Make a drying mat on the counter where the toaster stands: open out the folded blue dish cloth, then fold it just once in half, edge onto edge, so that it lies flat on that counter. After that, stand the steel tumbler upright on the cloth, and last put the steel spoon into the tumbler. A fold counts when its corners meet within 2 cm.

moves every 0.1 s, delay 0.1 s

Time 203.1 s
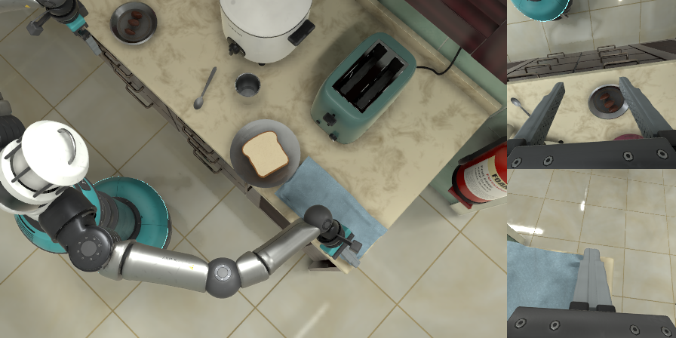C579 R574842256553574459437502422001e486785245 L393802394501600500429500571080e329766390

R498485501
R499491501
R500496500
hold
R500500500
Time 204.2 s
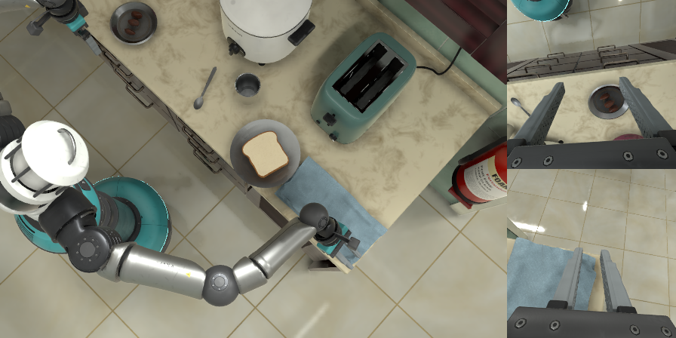C579 R569836258557573463445501417024e484783237 L393802394501600500430500571080e329766390

R473493512498483499500
R473495514499482499500
R473497514500482499500
R474499514500482498500
R474501515500481498500
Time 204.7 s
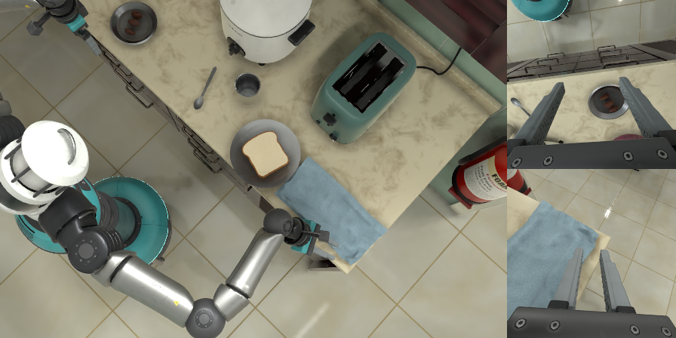C579 R556833264568571480471501404024e477784222 L393802394501600500430500571080e329766390

R473502515500481499500
R473502515501481499500
R474502515501481498500
R474502514501482498500
R473502514500482498500
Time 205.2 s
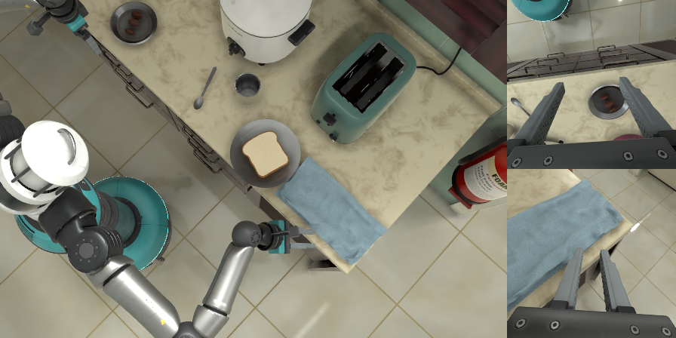C579 R540834273573567509510502400024e466787208 L393802394501600500430500571080e329766390

R472501514500481498500e479507482
R472502514501481498500e479509484
R472502514501482498500
R472502514501482499500
R472502514500481499500
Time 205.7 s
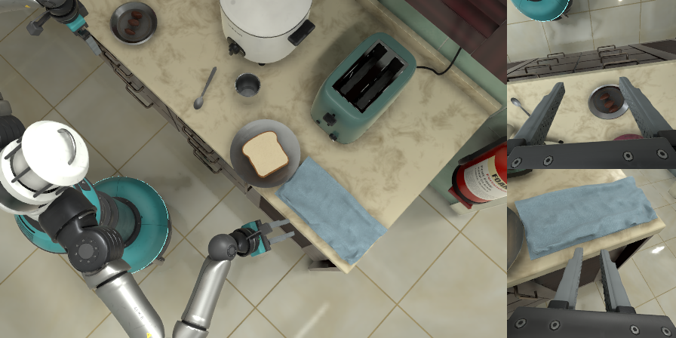C579 R524834280569564534543501410024e455791199 L393802394501600500429500571080e329766390

R473504514500481498500
R474508514501482498500
R475515514502483498500
R479527513503487497500
R482536512503491496500
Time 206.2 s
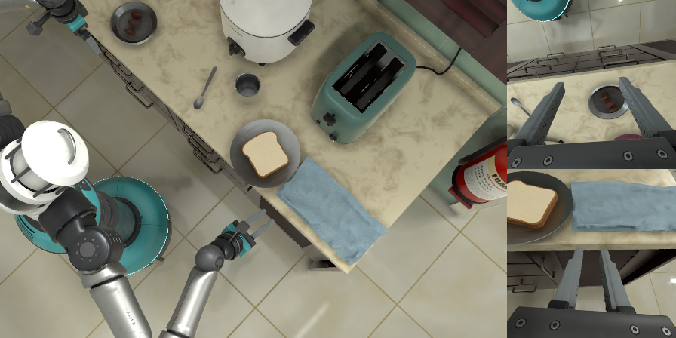C579 R511841287558560555568500427024e448791195 L393802394501600500430500571080e329766390

R487533510503494497500e500516502
R492523506502496498500
R496512503
hold
hold
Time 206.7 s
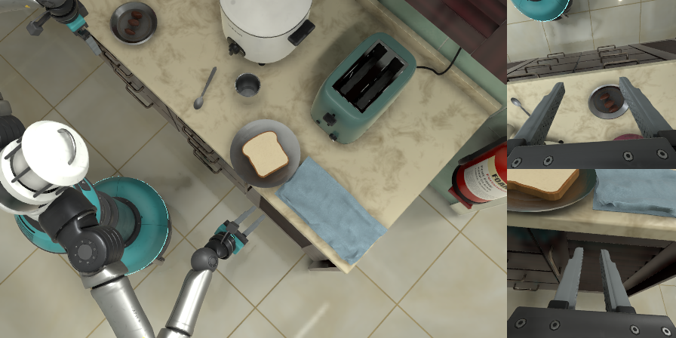C579 R507852291557556560573500432024e448796195 L393802394501600500430500571080e329766390

hold
R501493500499500501508
R500483502498500502500
R499471504496500504500
R498462507494500506500
R495458515493500507500
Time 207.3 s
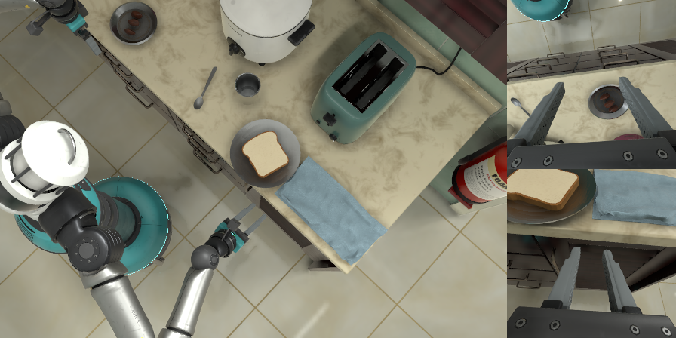C579 R507842292554561558573500432032e451790196 L393802394501600500429500571080e329766390

R492459524493499507500
R489464533494499506500
R487470538495499505500
R486473541495499505500
R486474542495498505500
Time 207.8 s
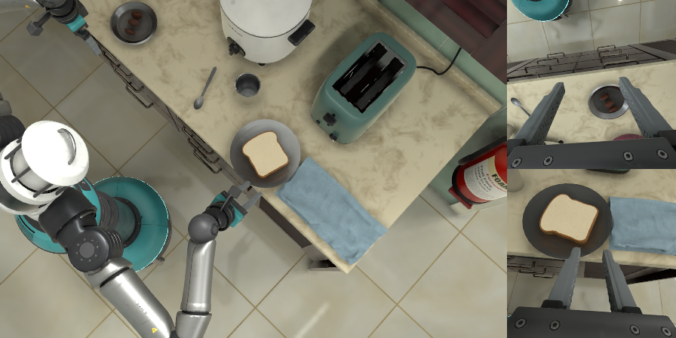C579 R501823307546573551574500433032e470785212 L393802394501600500430500571080e329766390

R486475544495498505500e534478553
R486477545494499504500e530477556
R487480546495498503500e522476558
R487486547495498502500
R488489549496498501500
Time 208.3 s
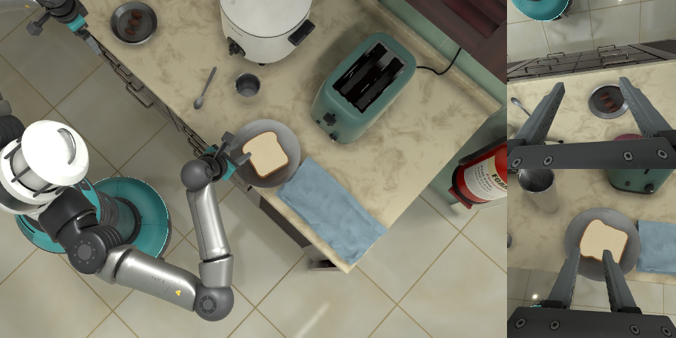C579 R493812331538581544577499436032e484773243 L393802394501600500430500571080e329766390

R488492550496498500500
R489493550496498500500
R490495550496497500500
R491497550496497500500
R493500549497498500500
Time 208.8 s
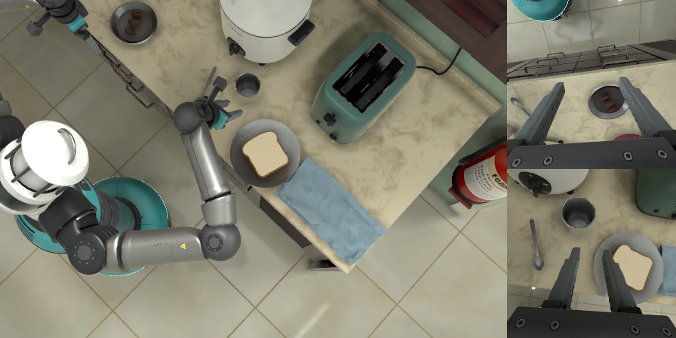C579 R487808358535585538579495439032e484767274 L393802394501600500429500571080e329766390

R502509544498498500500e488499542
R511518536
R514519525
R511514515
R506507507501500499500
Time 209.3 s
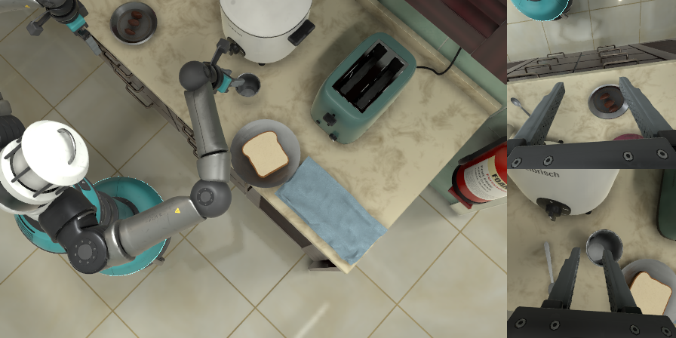C579 R490814377534587536581493441032e479769289 L393802394501600500430500571080e329766390

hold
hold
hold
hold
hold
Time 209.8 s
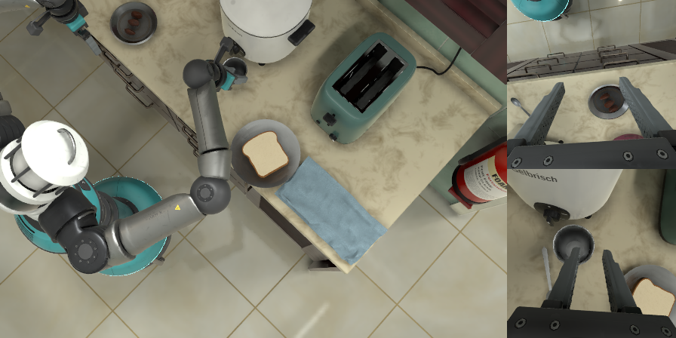C579 R491815378534586537580493441032e479770290 L393802394501600500429500571080e329766390

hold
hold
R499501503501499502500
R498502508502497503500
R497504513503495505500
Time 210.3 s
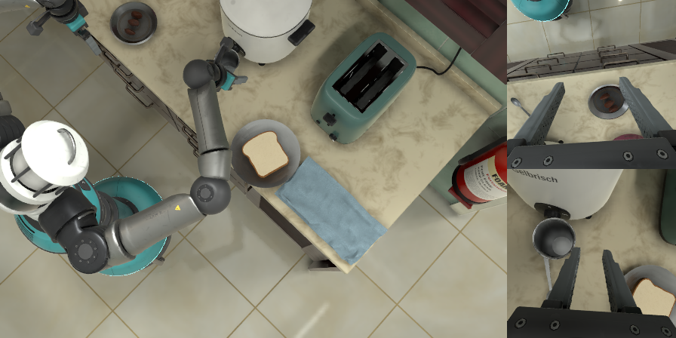C579 R490815379533586538581495442032e479770290 L393802394501600500429500571080e329766390

R496506517504494507500
R497508515504494506500
R498510512503495505500
R499514509
R500518506
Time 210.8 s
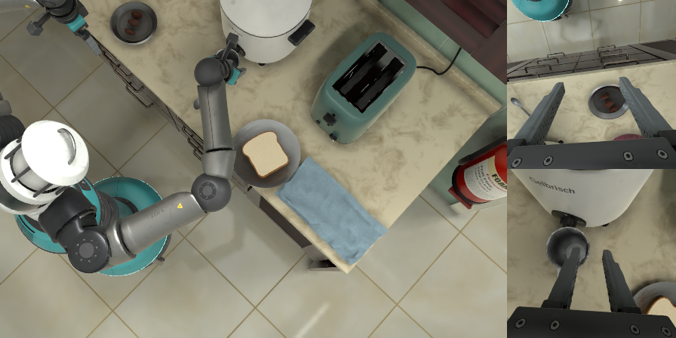C579 R489819386520587546586507450032e479775292 L393802394501600500430500571080e329766390

R501517503
R502514502
R501508501
hold
R500500500
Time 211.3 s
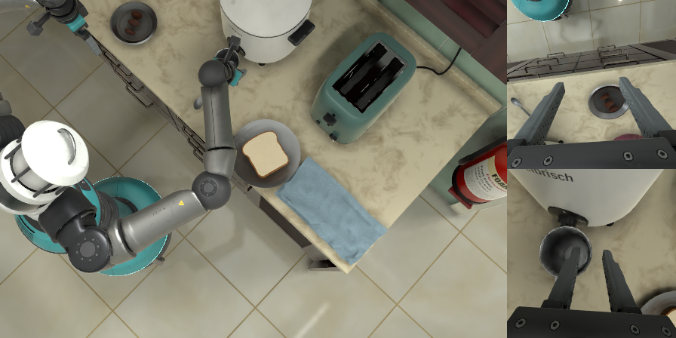C579 R489826388520587546586507450032e479778293 L393802394501600500430500571080e329766390

R501500500500500500468
hold
hold
hold
hold
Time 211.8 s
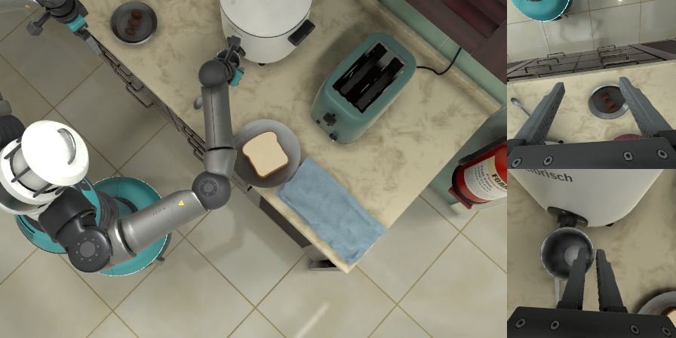C579 R490826388520587546586507450006e479778293 L393802394501600500430500571080e329766390

hold
R500499500
R500494499
R499486498
R499475498
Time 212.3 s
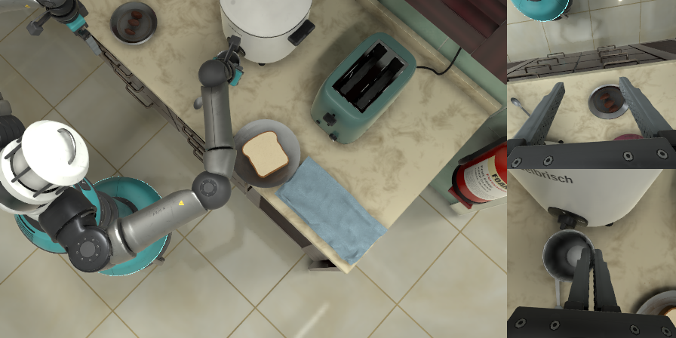C579 R489824388520587546586506450005e479777293 L393802394501600500430500571080e329766390

R499469498
R499472497
R498479498
R499490499
R500497500
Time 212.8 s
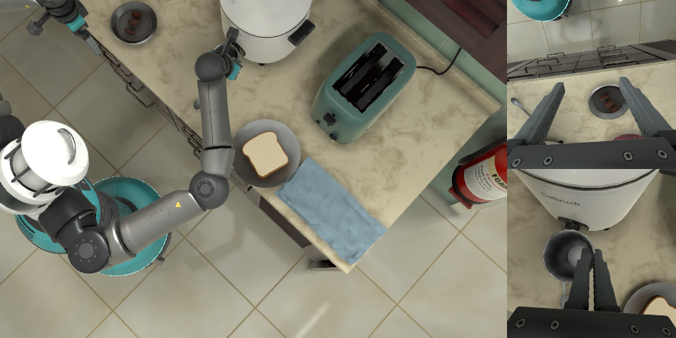C579 R489812386520587546586506450005e478771293 L393802394501600500430500571080e329766390

hold
hold
R504499492501502501500
R509498483501504501500
R516496470501507500500
R520495461500509500500
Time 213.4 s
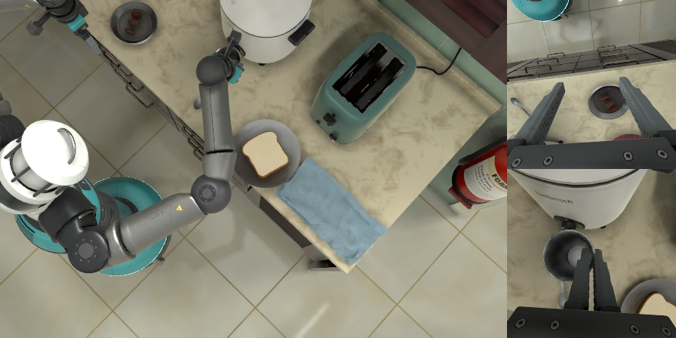C579 R492811382521586546584508447005e481771286 L393802394501600500430500571080e329766390

R525495454500511500500
R528496453500512501500
R531498453500512501500e507499461
R532500454500512500500e505501463
R533501455500512500500e503503466
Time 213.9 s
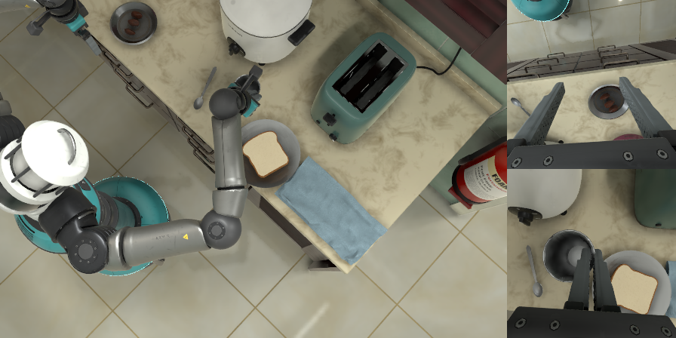C579 R507810357530586541571508430005e486772265 L393802394501600500430500571080e329766390

R533501455500512500500e501503467
R534500455500512500500
R534500455500512500500
R533501455500512500500
R533502455499512500500
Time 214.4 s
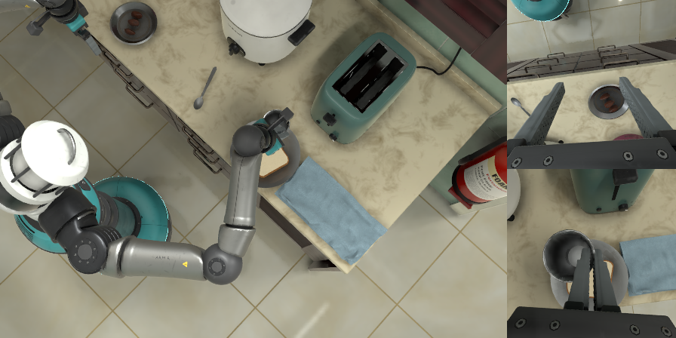C579 R525810333538586533554508416005e486774248 L393802394501600500430500571080e329766390

R533501454499512500500
R533500455500512500500
R533500455500512500500
R533501455500511500500
R532505455500510499500
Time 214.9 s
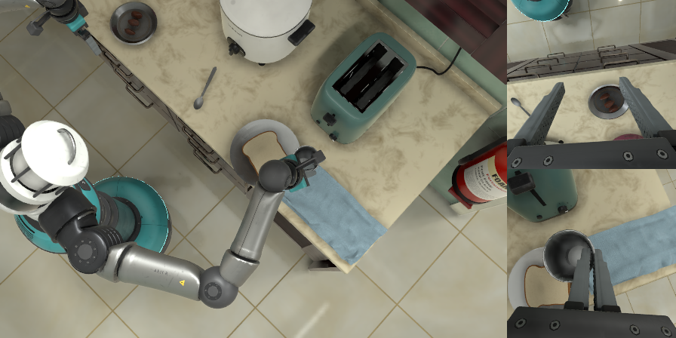C579 R541811311544587524536508407005e484776239 L393802394501600500430500571080e329766390

R530510457500509499500
R526517463
R520521471
R512521482500500500500
R504518493e498501496
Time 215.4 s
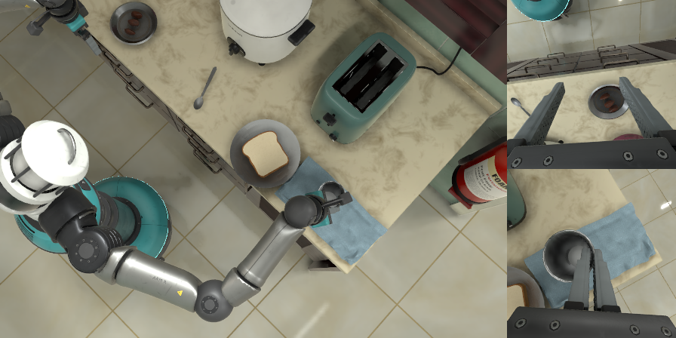C579 R556818290547586518524507403005e482780232 L393802394501600500430500571080e329766390

R500511500
hold
hold
R500499500
R500500500
R500502500
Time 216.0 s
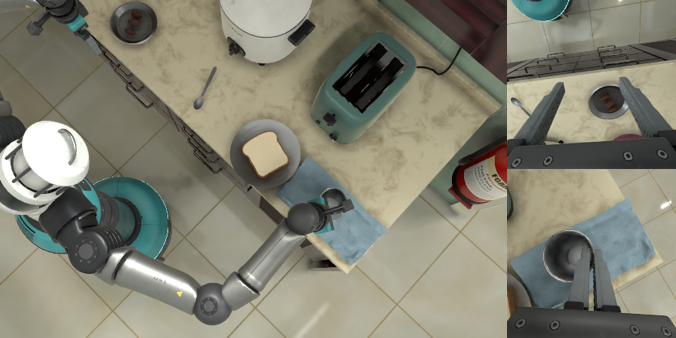C579 R558823288547586518524507403005e481780231 L393802394501600500430500571080e329766390

R500504500
R500505500
R499505500
R499505500
R500505500
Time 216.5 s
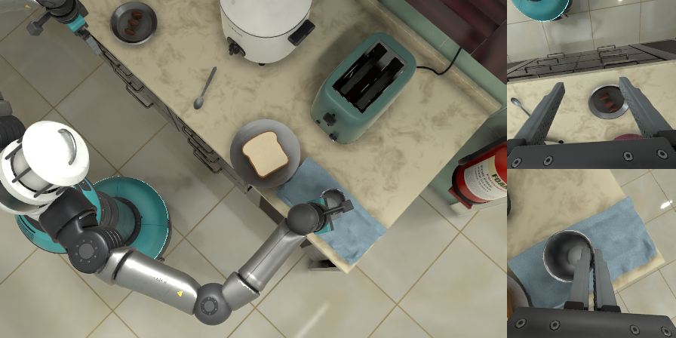C579 R558825288547586518524508403005e481781231 L393802394501600500430500571080e329766390

R500499500
hold
hold
hold
hold
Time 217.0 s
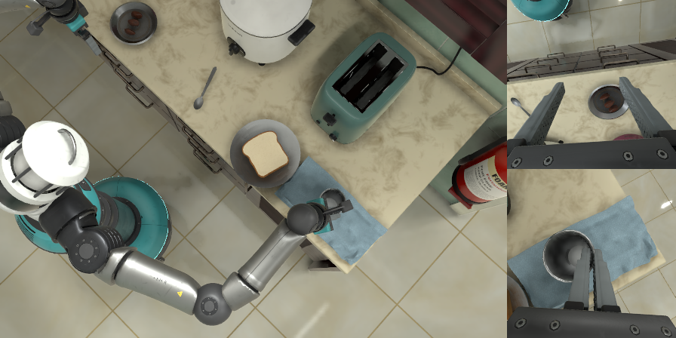C579 R558825288547586518524507403005e481781231 L393802394501600500429500571080e329766390

R500500500
R500500500500500500523
hold
hold
hold
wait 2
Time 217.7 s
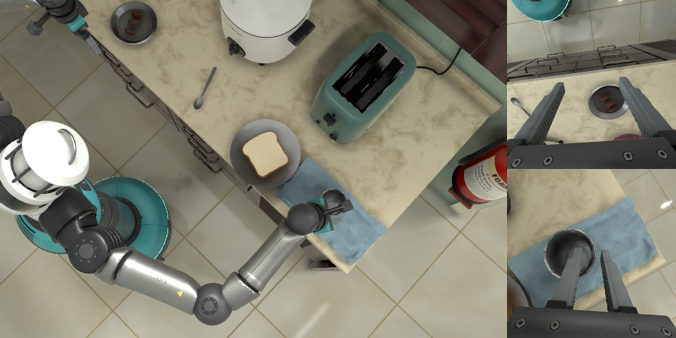C579 R558825288547586518524507403028e481781231 L393802394501600500430500571080e329766390

hold
hold
hold
R496493498
R492484496
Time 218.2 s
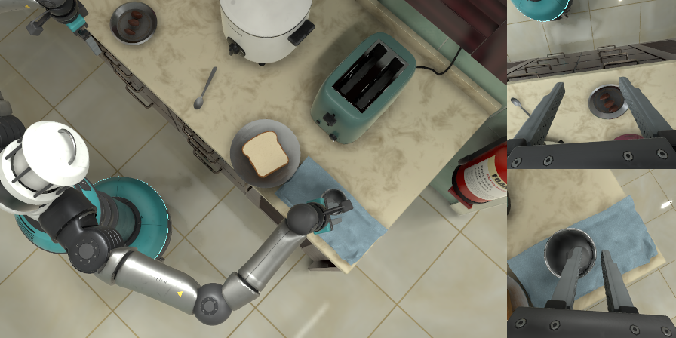C579 R557824288547586518524507403028e481781230 L393802394501600500430500571080e329766390

R487474495
R482469496
R477470503499498501500
R473477513498495503500
R470489528496491505500
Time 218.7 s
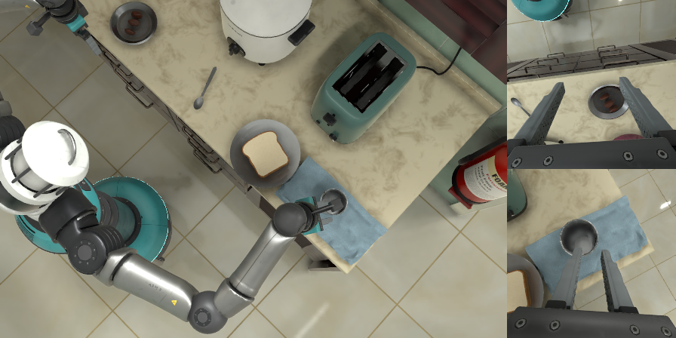C579 R546810289545587519527507404028e479778227 L393802394501600500429500571080e329766390

R468500539495489506500
R467505544494488506500
R467505544495487506500e509490528
R467504544495487507500e508489531
R467504544495488507500e507490534
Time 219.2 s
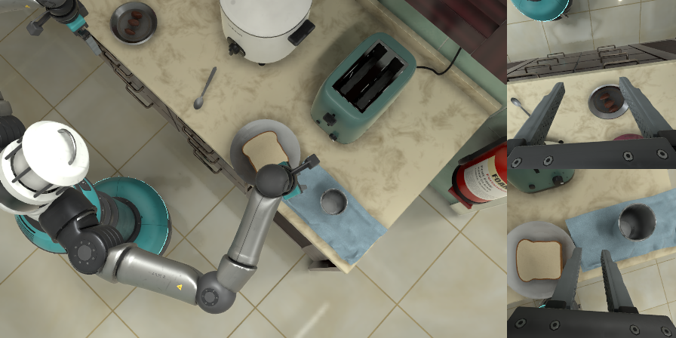C579 R528811311531593518548501412028e484774241 L393802394501600500430500571080e329766390

R467506544495488507500
R467506544495488506500
R467506543495488506500
R468507543496488505500
R469508544498488503500
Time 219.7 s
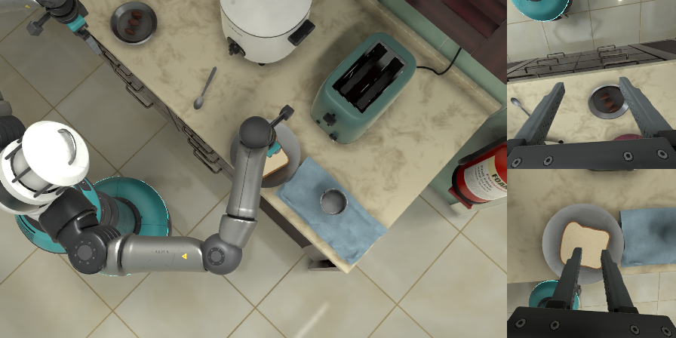C579 R512814332517597514565500424028e486771258 L393802394501600500429500571080e329766390

R470509544500489501500
R470510544501490500500
R470511544500490500500
R470511544500490500500
R470511544501490500500
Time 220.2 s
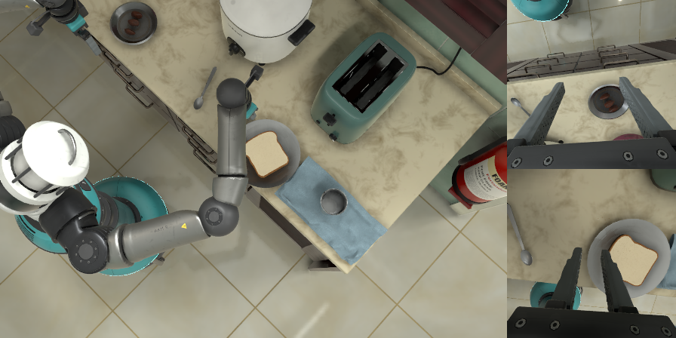C579 R494820358512598516580500440028e482772282 L393802394501600500430500571080e329766390

R470512543501490500500
R470512544500489500500
R470512544500489500500
R471512542501490500500
R476516536501493499500
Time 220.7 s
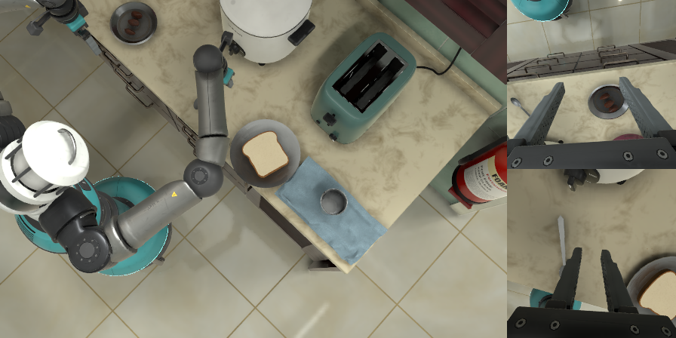C579 R477827382508598519590500456028e472775304 L393802394501600500430500571080e329766390

R482521529501496499500
R488520521
R493516514
R496509507500500500500
hold
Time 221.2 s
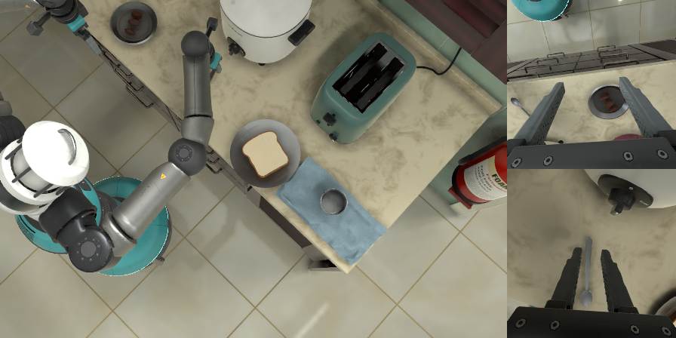C579 R471836392508598519592500460028e464780313 L393802394501600500430500571080e329766390

hold
hold
hold
R499506498
R498513495500499500500
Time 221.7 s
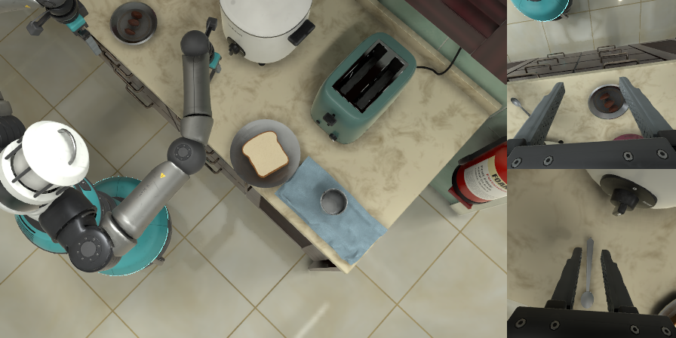C579 R471836392508598519591500460028e464781313 L393802394501600500430500571080e329766390

R498517495
R499516498
R499510500
hold
hold
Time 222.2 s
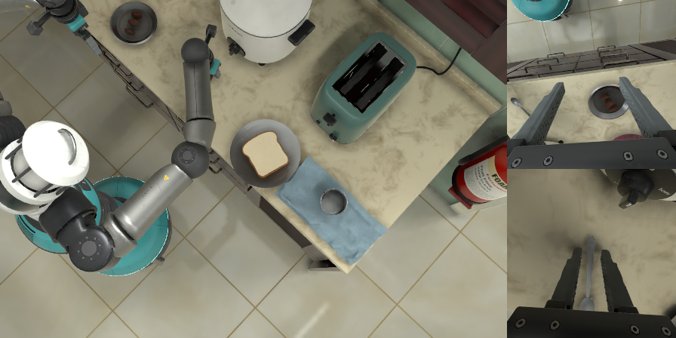C579 R470843391508598519592500460028e465784312 L393802394501600500429500571080e329766390

hold
R500501500
R500503500
R500506500
R500506500
R500506500
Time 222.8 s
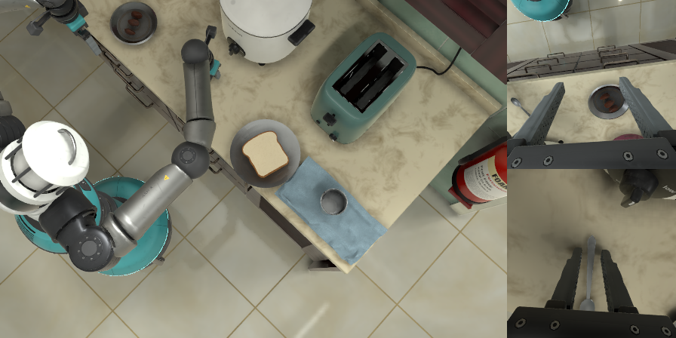C579 R470845391508598519592500460028e465785312 L393802394501600500430500571080e329766390

R500505500
R500506500
R500500500
hold
hold
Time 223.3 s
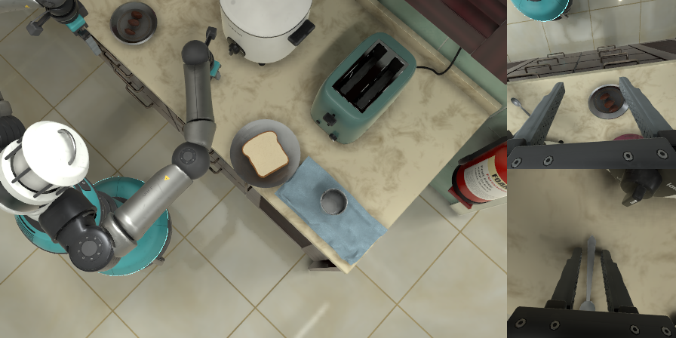C579 R470845391508598519592500460027e466785312 L393802394501600500430500571080e329766390

hold
hold
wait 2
R500501500500500500473
hold
hold
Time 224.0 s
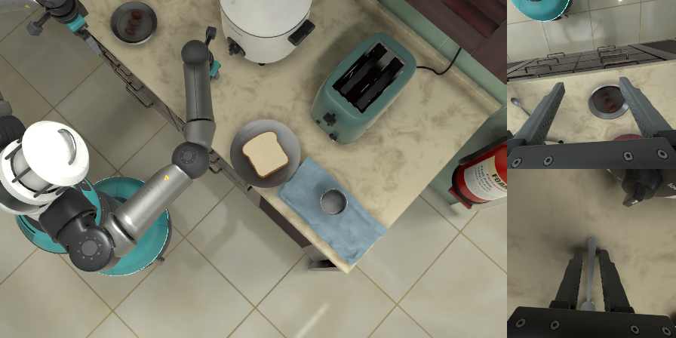C579 R470845391508598519592500461013e465785312 L392802394501600500429500571080e329766390

hold
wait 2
R501500500
R501496500
R500489500
R500475500
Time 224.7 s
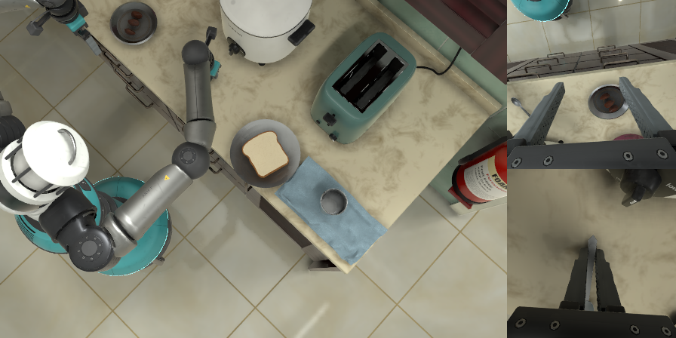C579 R470844390508598519592500460010e466784312 L393802394501600500430500571080e329766390

R500467500
R500477500
R499492500
hold
hold
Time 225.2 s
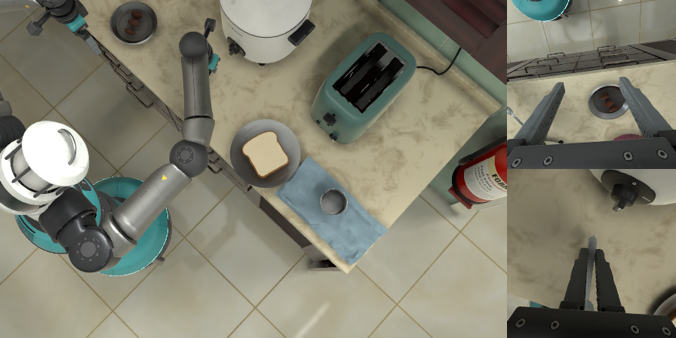C579 R470834390508598519592500460010e465779312 L393802394501600500430500571080e329766390

R505496495502500499500
R511491488505501498500
R520484479508502497500
R526478473510502496500
R530475469511503495500
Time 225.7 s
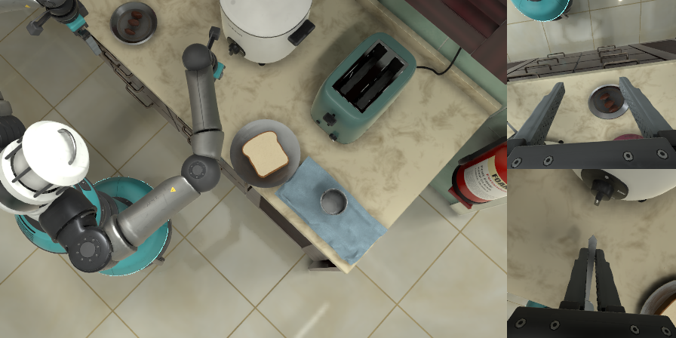C579 R478827382514595530591500458010e476776298 L393802394501600500430500571080e329766390

R532474466512503494500
R533473466513503494500
R534474466513503494500
R535475466513504493500
R536476465513504492500
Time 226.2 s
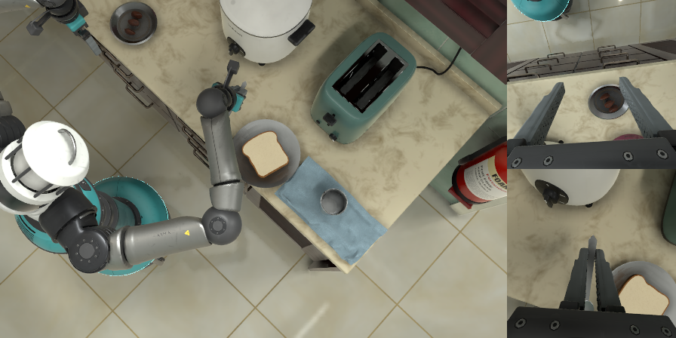C579 R494814366525584548588500453010e485775274 L393802394501600500430500571080e329766390

R536476465513504491500
R536476466514504491500
R536476466514504491500
R537476465514504492500
R537477465513504492500
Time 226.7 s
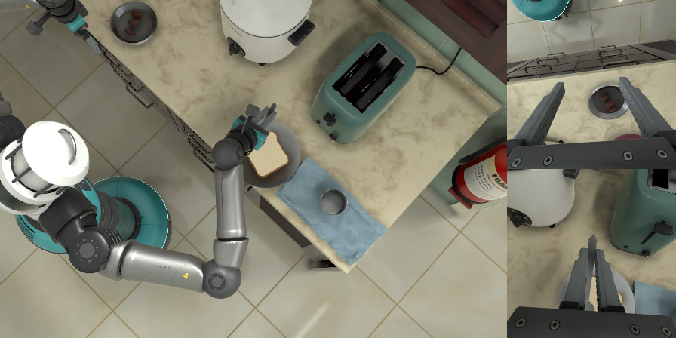C579 R516800345543561567584500446010e484779240 L393802394501600500430500571080e329766390

R537477465513504491500
R538478464514504490500
R538481463514504490500
R539484462514504490500
R540486463513505490500
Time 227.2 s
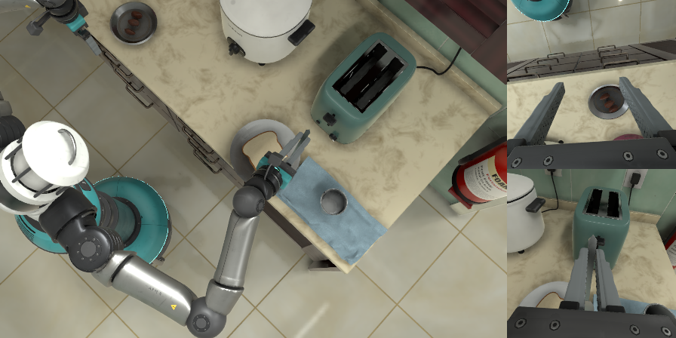C579 R537789325557533575580500439010e476784220 L393802394501600500430500571080e329766390

R540489463513505490500
R539492464512504490500
R534499470508502493500
R527505479
R524508483
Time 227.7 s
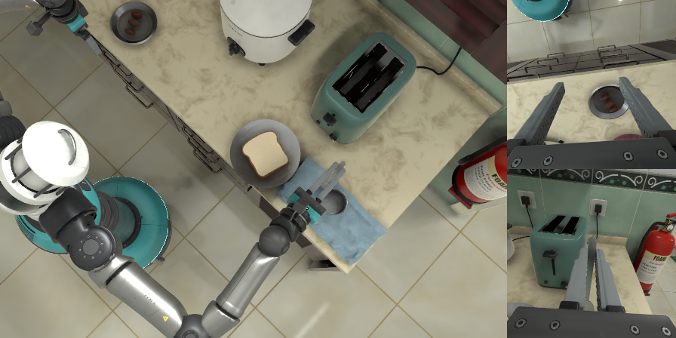C579 R554786309565512575576500435010e471785214 L393802394501600500430500571080e329766390

R521508485
R517507488
R510504494
hold
R500501500
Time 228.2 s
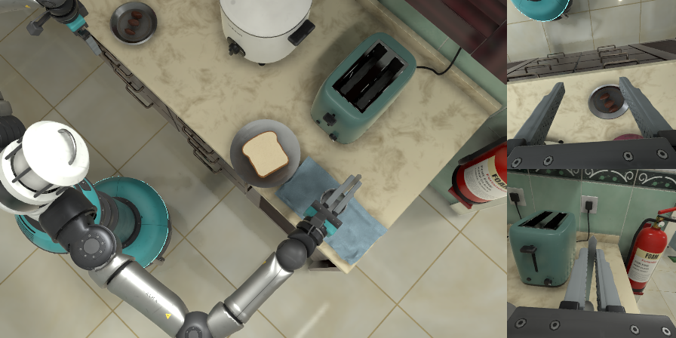C579 R563789303565512575576500435010e472786215 L393802394501600500430500571080e329766390

hold
hold
R499506499
R498512499
R498518498
